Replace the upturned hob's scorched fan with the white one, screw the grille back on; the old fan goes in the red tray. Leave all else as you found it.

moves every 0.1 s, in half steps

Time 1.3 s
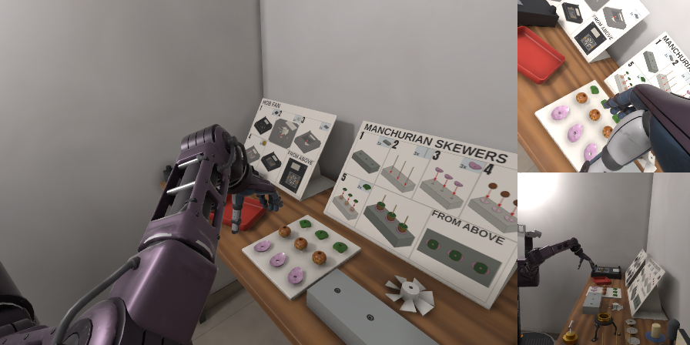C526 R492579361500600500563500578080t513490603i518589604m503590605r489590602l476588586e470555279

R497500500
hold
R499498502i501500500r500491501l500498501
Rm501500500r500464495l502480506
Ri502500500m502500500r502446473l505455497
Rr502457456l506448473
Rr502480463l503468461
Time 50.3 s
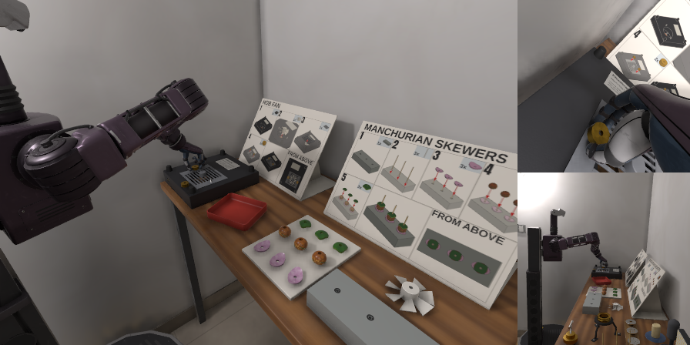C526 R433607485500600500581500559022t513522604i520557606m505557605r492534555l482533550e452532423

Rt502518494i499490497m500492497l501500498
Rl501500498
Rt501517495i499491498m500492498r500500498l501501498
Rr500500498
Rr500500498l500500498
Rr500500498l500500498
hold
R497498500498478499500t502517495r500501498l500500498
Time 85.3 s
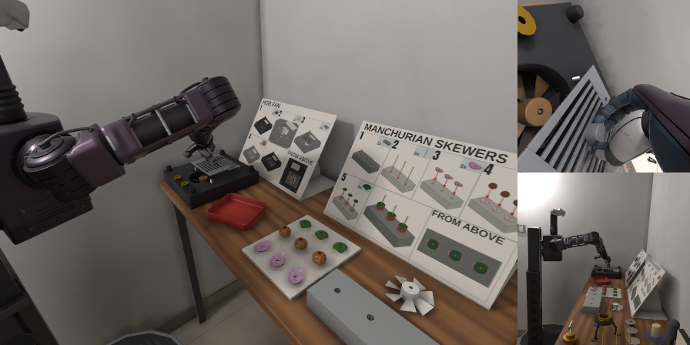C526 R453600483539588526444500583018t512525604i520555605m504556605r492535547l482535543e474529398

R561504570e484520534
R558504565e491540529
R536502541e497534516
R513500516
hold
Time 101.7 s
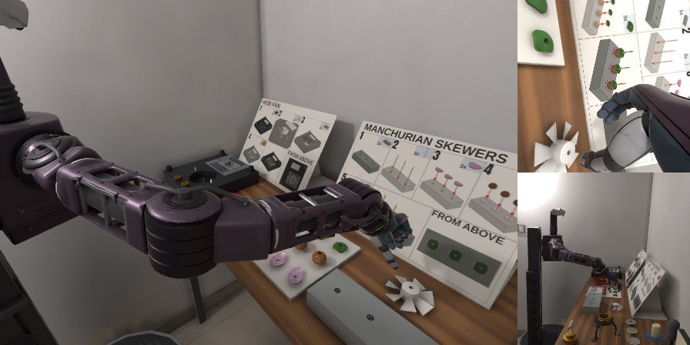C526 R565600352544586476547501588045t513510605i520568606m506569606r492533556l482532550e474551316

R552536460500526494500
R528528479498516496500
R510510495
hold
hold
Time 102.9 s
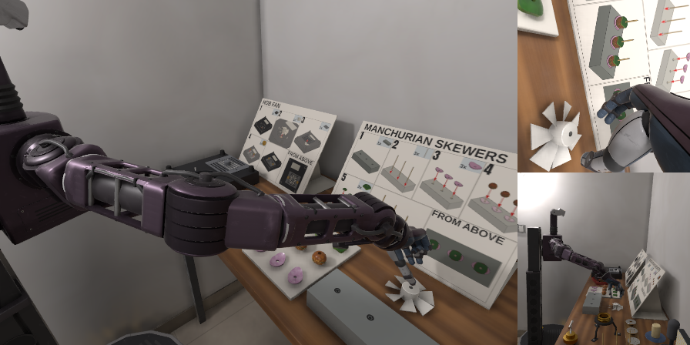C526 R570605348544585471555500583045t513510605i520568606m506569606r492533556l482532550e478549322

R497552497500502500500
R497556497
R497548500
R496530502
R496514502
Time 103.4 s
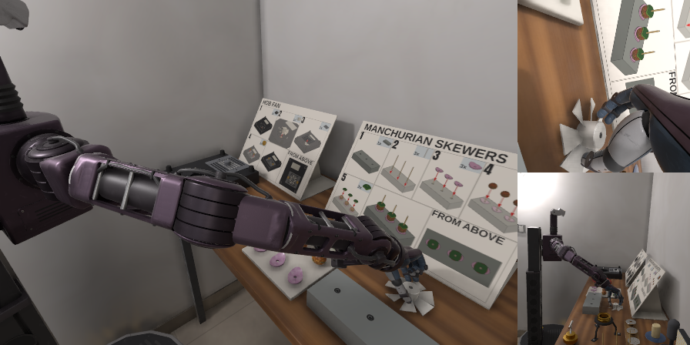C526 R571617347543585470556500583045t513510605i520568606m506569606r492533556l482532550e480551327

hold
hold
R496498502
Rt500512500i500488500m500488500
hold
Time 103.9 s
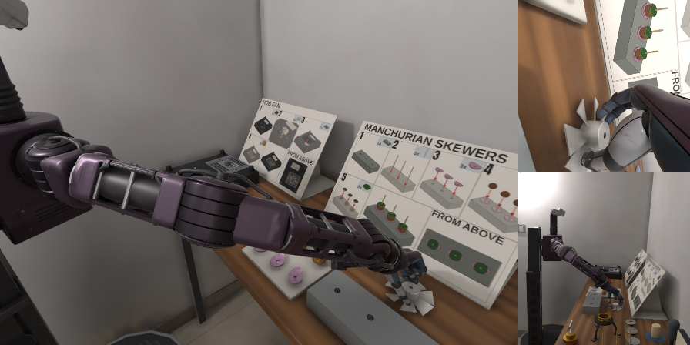C526 R570618347543585470556500583041t513512605i520566606m506566606r492533556l482532550e481552327

Rt500512500i500487500m500487500
Rt500502499
Rt501510497i499494498m499496498r500500499l500500499
Rt502521494i498491497m499493496r500500497l501500498
Rt503530489i498489495m499490494
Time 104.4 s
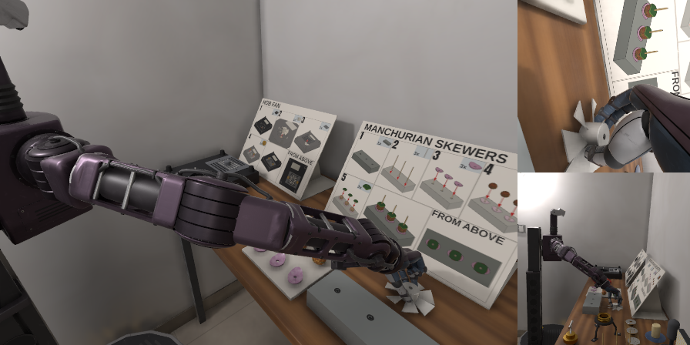C526 R571618347543585470556500583025t513519604i520556606m505557605r492533555l482532550e481552327

Rt503528490i498488496m500489495l501501498
Rt503528490i498486495m500487495r500500498l501500498
Rt503526491i498485496r500500498
Rr500500498l500500498
hold
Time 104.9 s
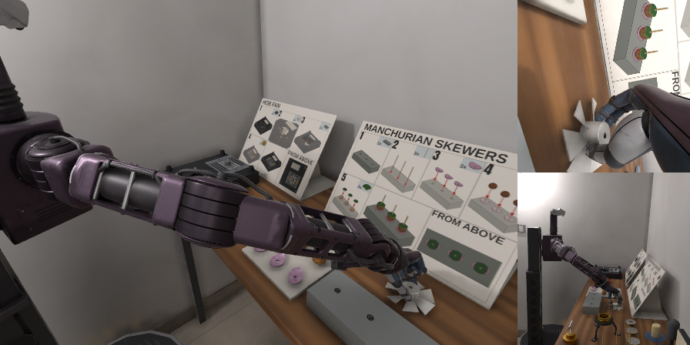C526 R571618347543585470556500583024t513520604i521557606m506558605r492533551l483533547e481552327

Rr500500498l500500498
hold
Rr500500498l500501498
R496486502
R495468503
R496454502r500501499l500501499
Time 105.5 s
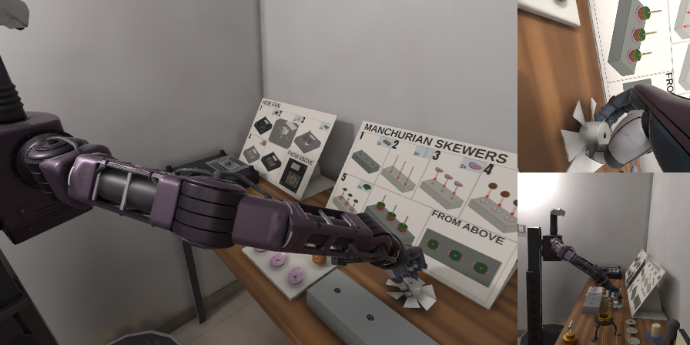C526 R571614347543585470556500583024t513520604i521557606m506558605r492533549l482534544e480551326

R496450499
R494460500
R496478502
Rr500501499
hold
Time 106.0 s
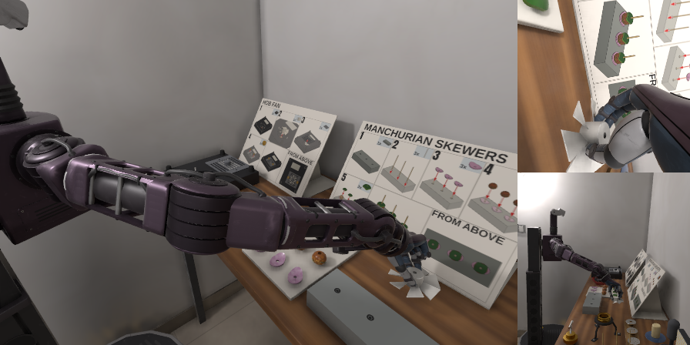C526 R570608347543585470556500583024t513520604i521557606m506558605r492535547l482535543e479550323

hold
R493466502500496500500
R489436507500492500500r499501500
R469434524500486500500
R448448545500482500500
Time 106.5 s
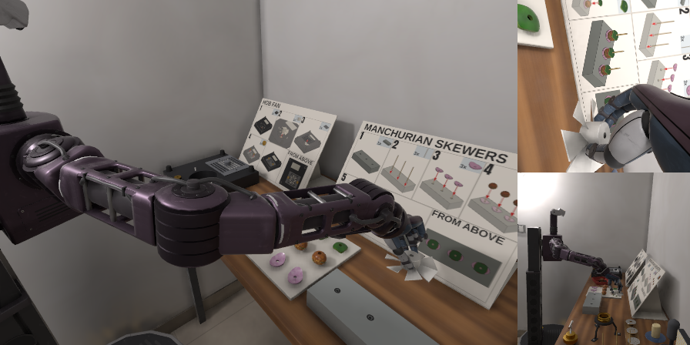C526 R567597350545585474550500587024t513520604i521557606m506558605r491536547l482535543e476549319

R431470562500482500500
R423488571502482501500
R418500577500480503500
R416500581500480503500
R414500579500480503500
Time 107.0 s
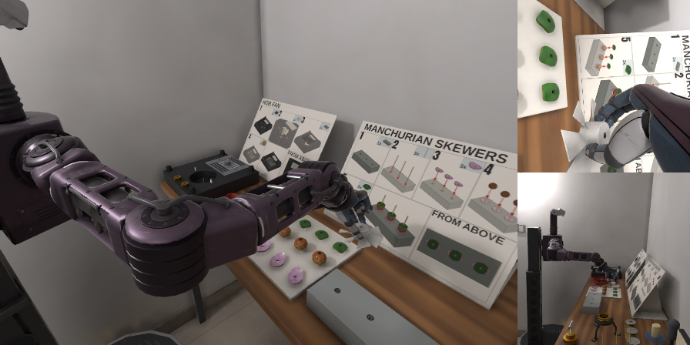C526 R547594369549585481535501594024t513520604i521557606m506558605r491536547l482535543e471551311

R415502578502480501500e492508494
R415502578502480501500e500506500
R417502579502478504500e505502507
R417502579500478503500
R417502579500480503500
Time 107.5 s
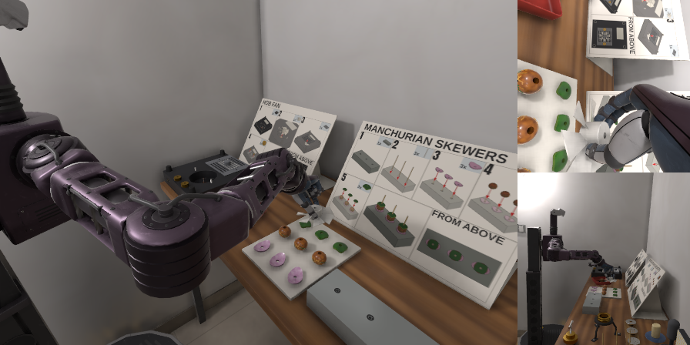C526 R526595389550586491517500598024t513520604i521557606m506558605r491536547l482535543e471552311

R415502578500480503500
R415500578500480503500
R418500577500480503500
R418500577502480501500
R418500577502480501500
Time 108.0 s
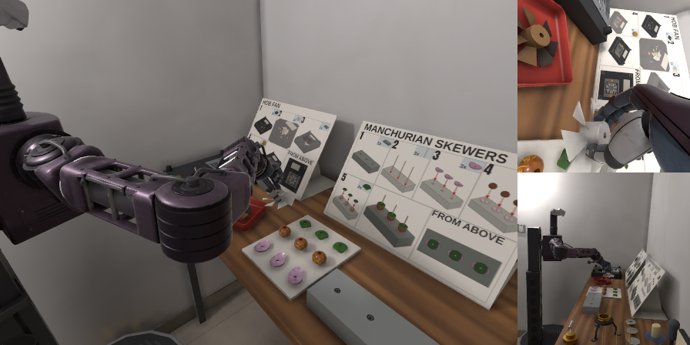C526 R505595409550586500500500600024t513520604i521557606m506558605r491536547l482535543e477549319

R417500576500480503500
R417500576500480503500e529476564
R418500577502480501500e528472571
R418498577502480501500
R418498577502480501500
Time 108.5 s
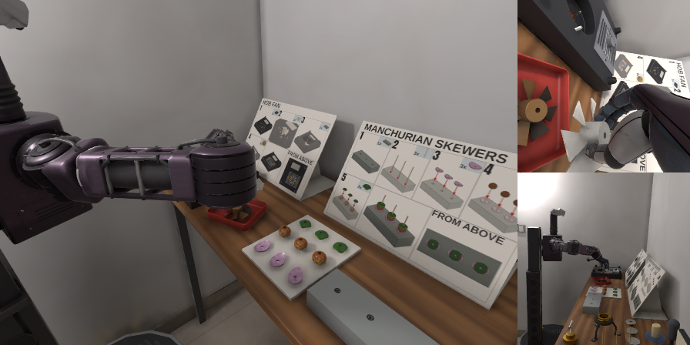C526 R484595430548587509482500598024t513520604i521557606m506558605r491536547l482535543e484543338

R417498576502478501500
R418500575500480503500
R418500575500480503500e505484599
R418500575502480501500e498484601
R418498577502480501500
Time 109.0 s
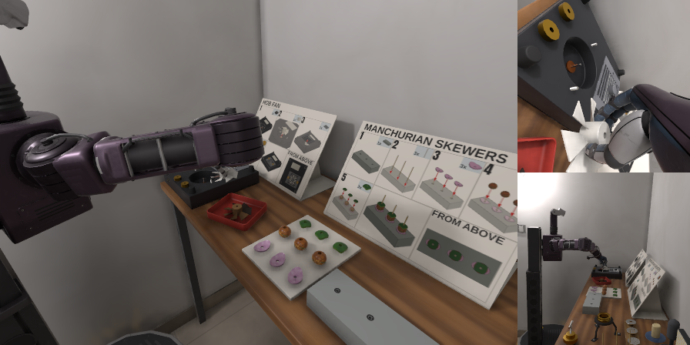C526 R464595450545588518465499594024t513520604i521557606m506558605r491536547l482535543e487539363

R418498577500480500500
R418500575500480500500
R419502573502478501500
R430516564502478501500e476508574
R443530551502476501500e478516560
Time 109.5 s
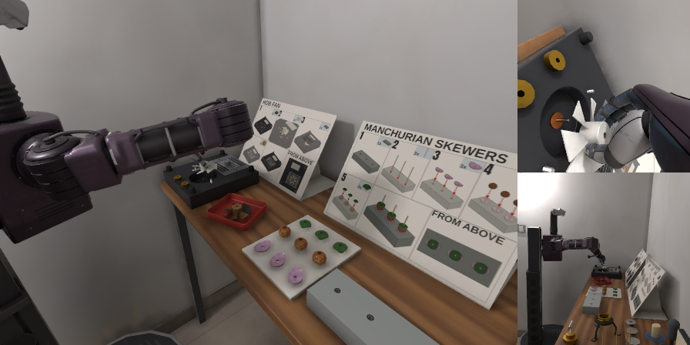C526 R444597469540588525448499585024t513520604i521557606m506558605r491536547l482535543e482539388

R467524527502484501500e488514529
R488510508e496506507
hold
hold
hold
hold
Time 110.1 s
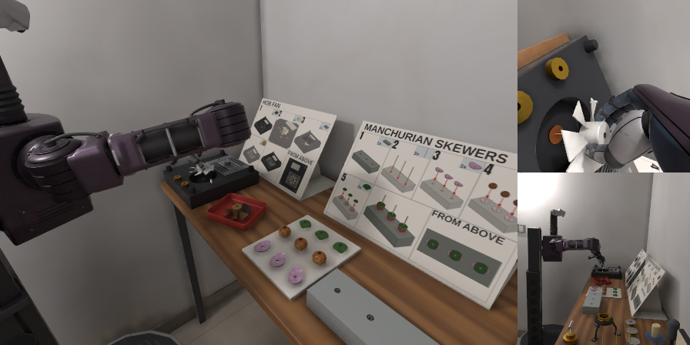C526 R442600471538588528444498583024t513520604i521557606m506558605r491536547l482535543e480540392

hold
R497500497
hold
R498500499t504527491i497485495
hold
hold
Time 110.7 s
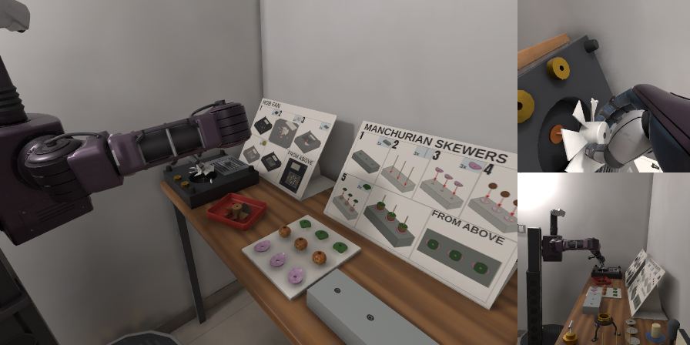C526 R442600471538588528444498583024t513520604i520557606m506557605r491536547l482535543e480541391

hold
R499514502498500499500
R499528502496500499500
R499530502
R499526502
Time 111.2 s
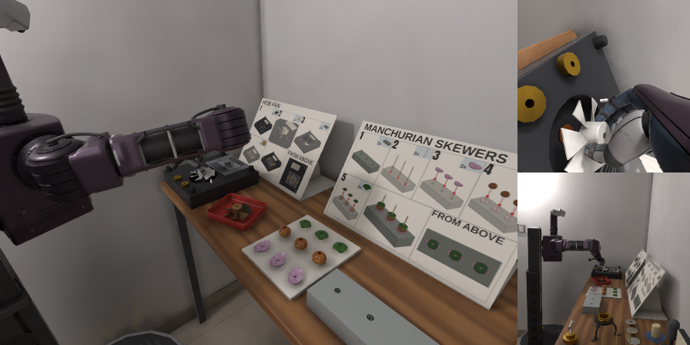C526 R442605471538589526444500583024t514520605i520557606m506557605r491536547l482535543e480543393

R497520500
R497514500
R497510500
R498512499
R498520499
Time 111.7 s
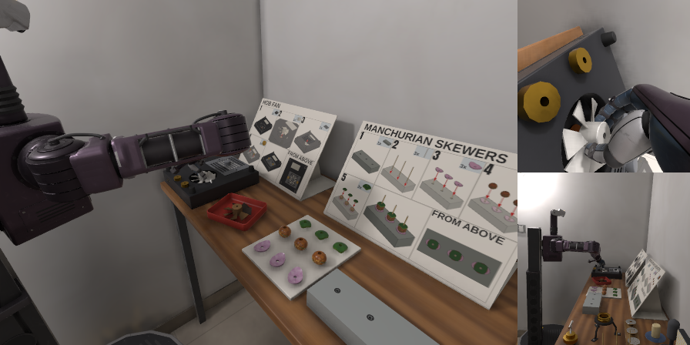C526 R442609471538589526444500583024t514520605i520557606m506557605r491536547l482535543e480547393

R498526499t502527491m499488496
R497524500
R497514500
hold
hold
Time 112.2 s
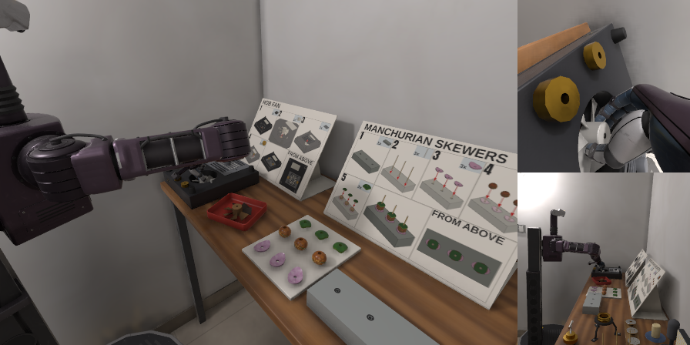C526 R442613471538589526444500583024t513520605i520557606m505557605r491536547l482535543e480550393

Rt501521494i499488497m499491497
Rt500507499i500496499m500497499
Rt500499500i500501500m500501500
Rt501497500i499504500m501503500
Rt501496500i499505500m500505500
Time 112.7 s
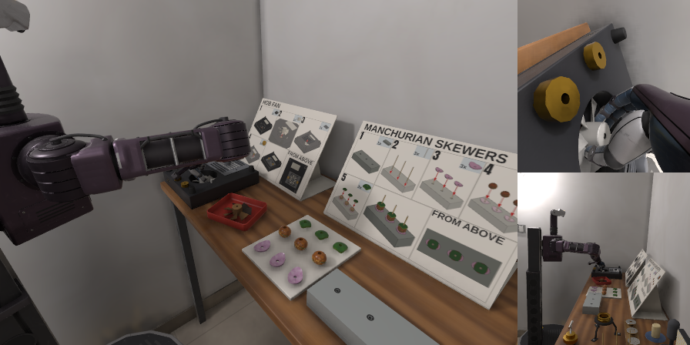C526 R442613471538589526444500583030t513517605i520559606m506560606r491536547l482535543e480550393

Rt501490499i500511499m500511499r500500501l500500501
R497500500t500493500i500508500m500508500r500498505l500499505
Rt499496500r500499504l500499504
Rt499500500i500501500l500499502
Rr500500502l500500501
Rt500501500m500499500l500500501
hold
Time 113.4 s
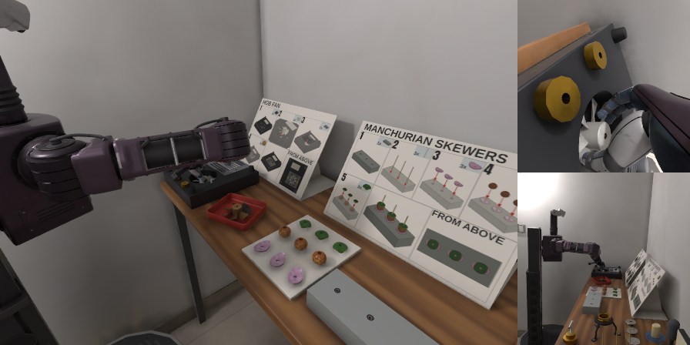C526 R442613471538589526444500583044t513511605i520568605m506568606r491534553l481534548e480550393

Rr500500502l501500501
Rl501500501
Rr500500502
Rl500500501
R497484500t500504500i500498500m500498500l500499501
R497458500t501513498i500494499m500494498r500500499l500499500
R503438505t500506499i500497500m500497499r500499500l501500501e501448496
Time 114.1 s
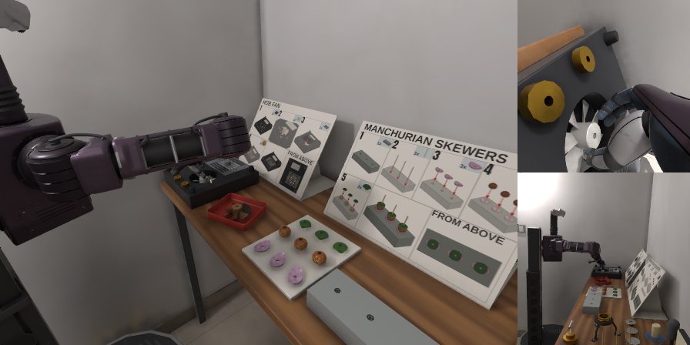C526 R442608471538589526444500583033t513518604i520564605m506564605r491534555l482533549e480548393

R511436515t500498500i501500500m500501500r500500501e497446500
R524448531501500498500r500500501e496454502
R539466549503500497500i500501500m500502501
R553482561
R556492566501500496500
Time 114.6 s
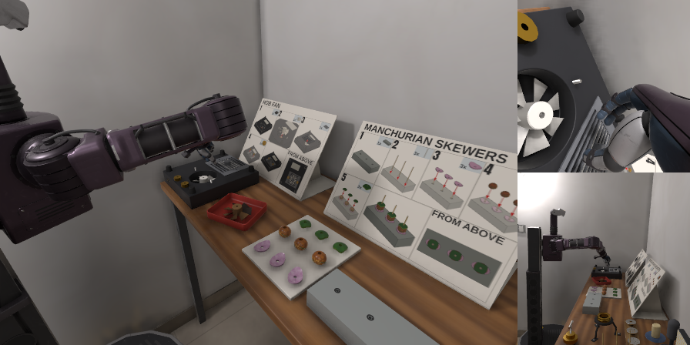C526 R452598482540588527444500583040t513513604i520565605m506566605r491534556l482533550e478538395

R556494566
R553496564503500497500
R544496550503500497500e482500527
R520498525503500497500e489496517
hold
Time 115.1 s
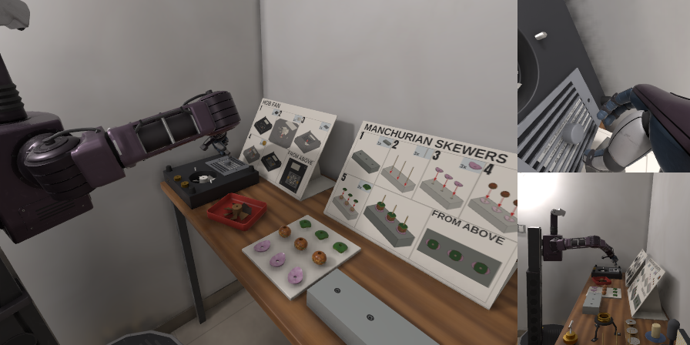C526 R463598494542587528444500583040t513513604i520565605m506566606r491534556l482533550e474537403

hold
R498500499
hold
R497502500
R497516497
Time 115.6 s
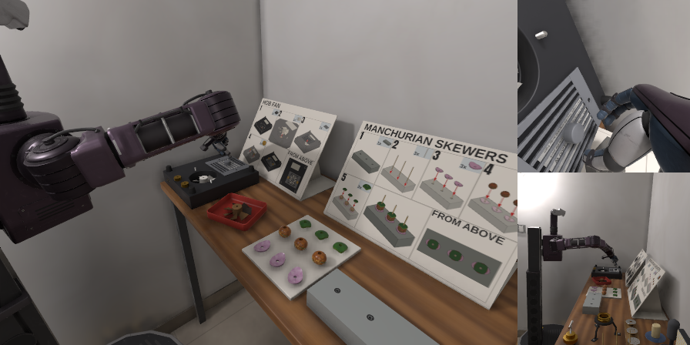C526 R463598494542586528444500583040t513513604i520565605m506566606r491534556l482533550e474537403

R497532497
R498536499
R497530500
R497520500
R496512499
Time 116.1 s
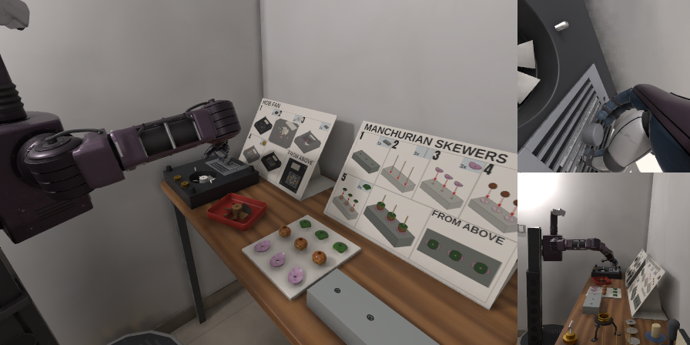C526 R463606494542586528444500583040t513513604i520565605m506566606r491534556l482533550e474542404

hold
hold
R498500499
Rt500512500i500488500m500488500
hold
Rt500512500i500488500m500488499
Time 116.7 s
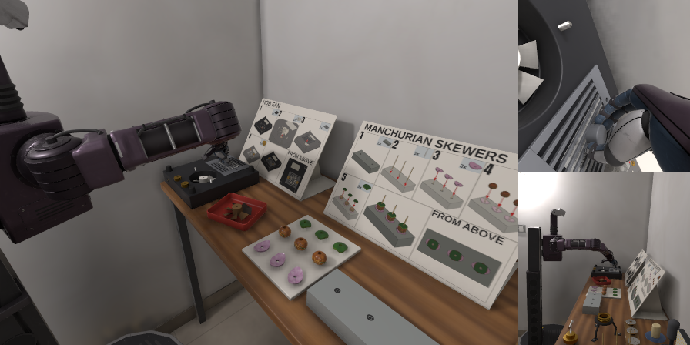C526 R463607494542586528444500583022t513522605i520556605m506557606r491534556l482533550e474542403

Rt500504499i500499500m500498499
Rt501512496i499496498m499496497r500500498l500500498
Rt502520493i499493497m499492496
Rt502520493i499491497m499491496r500500497
Rt502520493i499489497m500489496l501500498
Rr500500498
R497498500m500489496r500500498l501500498
Rr500500498l500500498
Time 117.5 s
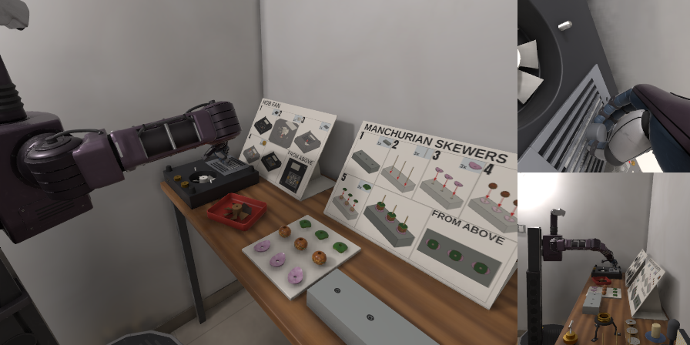C526 R463607494542586528444500583018t513524604i520555605m505556605r492534552l483533547e474542404

R497494500
R496476499r500500498l500500498
R492458494
R472464471
R450480447t501520493r500501498l500501499
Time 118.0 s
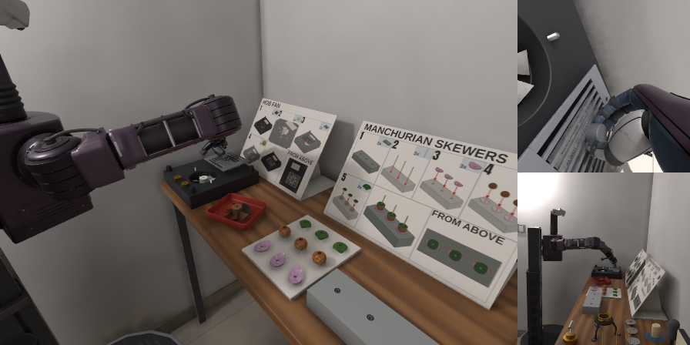C526 R461601492542586528444500583018t513524604i520555605m505556605r492534549l482533544e475539401

R438494431
R433500425e520504464
R430504425
R432504429
R457502455
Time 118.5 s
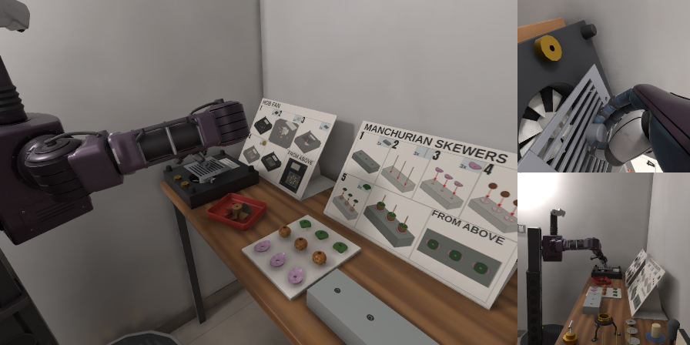C526 R444600473542586529444500583018t512524604i520555605m505556605r492535548l482534544e480541393

R481502482
hold
hold
hold
R497506497499502504500
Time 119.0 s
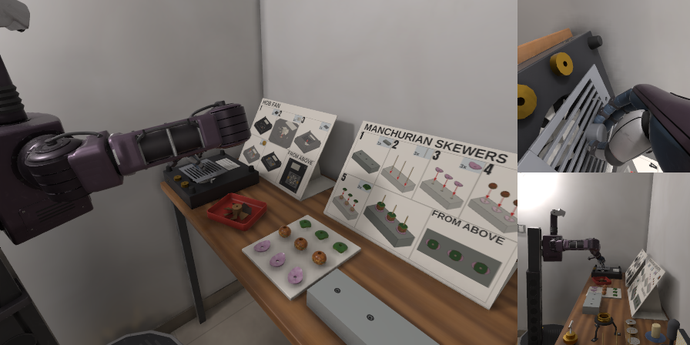C526 R442601471542586528444500583018t512524604i520555605m505556605r492535548l482534544e480541392

R495510496498504506500
R497512497499504504500
R497510500
R497510500
R496508499
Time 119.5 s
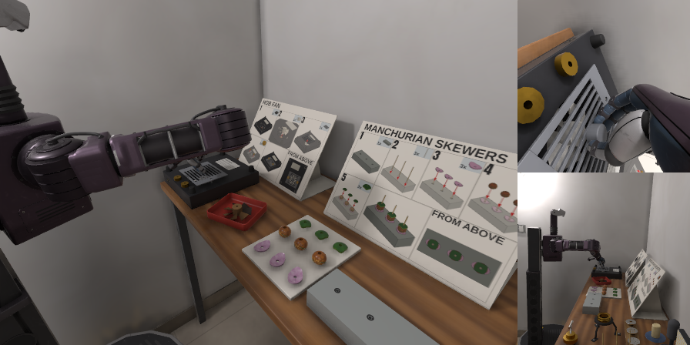C526 R442604471540588527446499584018t512524604i520555605m505556605r492535548l482534544e480544392

R496512499
R497514500
R498512499
R498508499
hold
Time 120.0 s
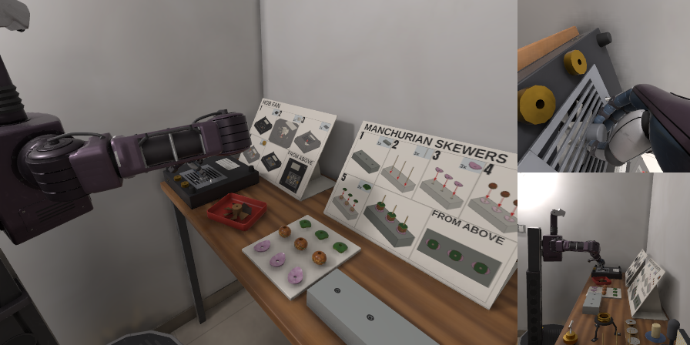C526 R442607470540588527446499584018t512524604i520555605m505556605r492535548l482534544e480546393

hold
Rt502515495i498492497m500492497r500501499l500501499
Rt501505499i499497499m500497499r500501500l500500499
Rt500499500i500501500m500501500r500499500l500500501
Rt500497500i501503500m500503500r500499500l500499501
Rt500496500i501505500m500505500
Rt500490500i500511500m500510500r500500503l501499502
Rt500492500i500512500m500507500l501498503
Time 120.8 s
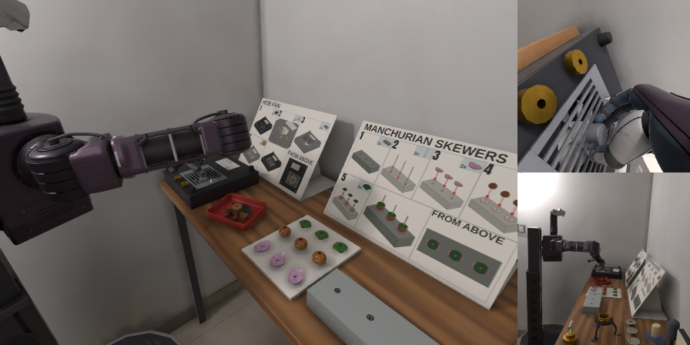C526 R442607470540588527446499584030t512519604i520560605m506562605r492534548l482534544e480546393

Ri499511500r500501505l501499504
Ri499507500r500500504l500500503
Rr500500504l500500502
Ri500500501r500499502
Ri500498501r500500502l500500502
Ri500496500
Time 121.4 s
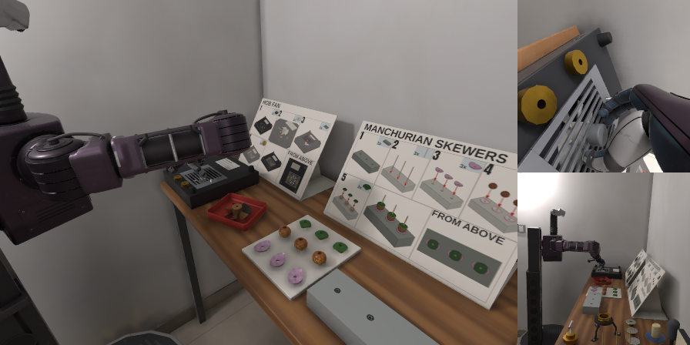C526 R442607470540588527446499584043t512513604i519571605m506566605r492534555l482533549e480546393

Ri501495500
hold
Ri501497500
R495484496497500503500t501502500i500499500m500499500
R492456491492498509500t501510499i499496499m500495499r500500499l500500499
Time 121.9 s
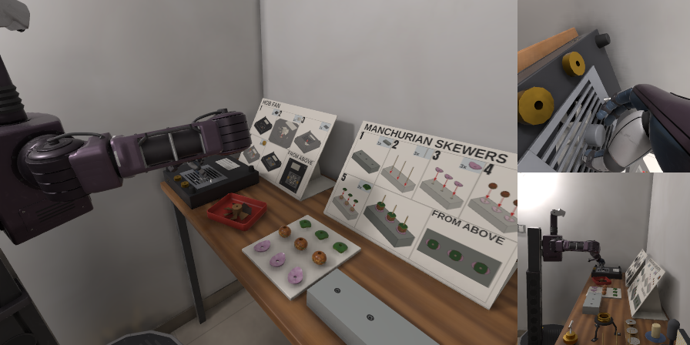C526 R442605470538589526446499584039t513514604i520566605m506565605r492534556l482533550e480545392

R484448479489496517500t501518497i499492499m499491498r500500497l501500498e502446486
R476466464482496524500t502522495i499489498m499489497
R472488453477494530500t500494501i500501501m500502501r500500501l500500501
R473498451476494532500
R471500451476494532500i501506501
